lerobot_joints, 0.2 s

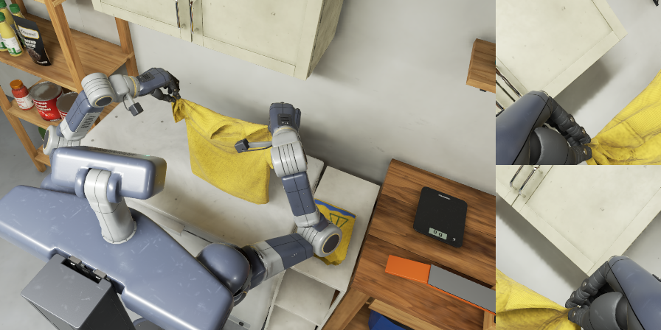R joints 30 83 -17 109 57 -101 20, 493 -147 484, 52 24 -82, 74 35 57, 0, tips 13 42 124, 22 51 126, 2 49 125, -13 47 121, -27 49 109. L joints 50 83 -33 112 68 -85 25, 500 175 437, 48 -21 -85, -79 32 -53, 0, tips 15 -37 126, 21 -52 126, 5 -52 125, -13 -47 122, -28 -49 109. Torso joints 599. Base. Camera -219 -374 1211, 59 24 -77, 44 -90 5
{"right_j1.pos": 30.4, "right_j2.pos": 83.5, "right_j3.pos": -17.4, "right_j4.pos": 109.2, "right_j5.pos": 56.5, "right_j6.pos": -100.8, "right_j7.pos": 20.3, "right_grip.pos": 0, "right_thumb_x.pos": 13.2, "right_thumb_y.pos": 42.3, "right_thumb_z.pos": 124.5, "right_index_x.pos": 22.0, "right_index_y.pos": 50.5, "right_index_z.pos": 125.7, "right_middle_x.pos": 1.8, "right_middle_y.pos": 48.9, "right_middle_z.pos": 125.4, "right_ring_x.pos": -12.8, "right_ring_y.pos": 46.9, "right_ring_z.pos": 121.2, "right_little_x.pos": -27.2, "right_little_y.pos": 48.8, "right_little_z.pos": 108.8, "left_j1.pos": 49.8, "left_j2.pos": 82.7, "left_j3.pos": -33.0, "left_j4.pos": 112.3, "left_j5.pos": 67.7, "left_j6.pos": -85.4, "left_j7.pos": 25.1, "left_grip.pos": 0, "left_thumb_x.pos": 15.3, "left_thumb_y.pos": -37.5, "left_thumb_z.pos": 125.6, "left_index_x.pos": 21.1, "left_index_y.pos": -51.6, "left_index_z.pos": 126.0, "left_middle_x.pos": 4.8, "left_middle_y.pos": -52.2, "left_middle_z.pos": 125.2, "left_ring_x.pos": -12.5, "left_ring_y.pos": -46.9, "left_ring_z.pos": 121.7, "left_little_x.pos": -27.5, "left_little_y.pos": -48.5, "left_little_z.pos": 109.0, "t1.pos": 598.7, "forward.pos": 0.0, "left.pos": 0.0, "turn_left.pos": 0.0}

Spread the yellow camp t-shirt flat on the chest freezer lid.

{"right_j1.pos": 30.6, "right_j2.pos": 84.2, "right_j3.pos": -16.6, "right_j4.pos": 110.2, "right_j5.pos": 57.2, "right_j6.pos": -101.9, "right_j7.pos": 21.2, "right_grip.pos": 0, "right_thumb_x.pos": 19.1, "right_thumb_y.pos": 74.3, "right_thumb_z.pos": 108.1, "right_index_x.pos": 18.7, "right_index_y.pos": 30.3, "right_index_z.pos": 116.0, "right_middle_x.pos": 4.7, "right_middle_y.pos": 39.2, "right_middle_z.pos": 120.3, "right_ring_x.pos": -12.8, "right_ring_y.pos": 47.6, "right_ring_z.pos": 122.0, "right_little_x.pos": -27.0, "right_little_y.pos": 48.7, "right_little_z.pos": 108.7, "left_j1.pos": 50.3, "left_j2.pos": 83.1, "left_j3.pos": -32.1, "left_j4.pos": 113.5, "left_j5.pos": 68.4, "left_j6.pos": -86.2, "left_j7.pos": 25.9, "left_grip.pos": 0, "left_thumb_x.pos": 19.2, "left_thumb_y.pos": -73.1, "left_thumb_z.pos": 108.8, "left_index_x.pos": 18.8, "left_index_y.pos": -31.4, "left_index_z.pos": 117.0, "left_middle_x.pos": 4.9, "left_middle_y.pos": -44.1, "left_middle_z.pos": 121.3, "left_ring_x.pos": -12.5, "left_ring_y.pos": -47.6, "left_ring_z.pos": 121.7, "left_little_x.pos": -27.5, "left_little_y.pos": -49.3, "left_little_z.pos": 109.0, "t1.pos": 598.7, "forward.pos": -30.8, "left.pos": 0.0, "turn_left.pos": 0.0}
